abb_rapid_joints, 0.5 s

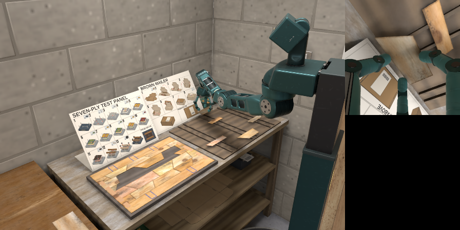R joints 31 67 42 -26 -79 -139, 605 -364 78, 0 1 -100, -29 96 1, 53, tips 0 -31 152, 35 20 153, -29 17 152. Torso joints 526. Base. Camera -203 1150 867, 51 -74 -44, -83 -56 -3
MoveAbsJ [30.5,66.8,42.0,-26.0,-78.6,-139.4], vmax, fine, tool0;
g_MoveTo 53.2;
Set_thumb [0.0,-31.0,151.8];
Set_index [34.7,20.0,152.9];
Set_middle [-29.2,16.8,152.0];
Set_torso [526.3];
Set_base [0.0,0.0,0.0];

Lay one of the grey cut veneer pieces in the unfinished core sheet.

MoveAbsJ [30.6,67.0,42.1,-26.0,-78.9,-139.5], vmax, fine, tool0;
g_MoveTo 38.2;
Set_thumb [0.0,-28.1,151.0];
Set_index [25.8,14.5,150.6];
Set_middle [-25.9,14.8,151.1];
Set_torso [548.1];
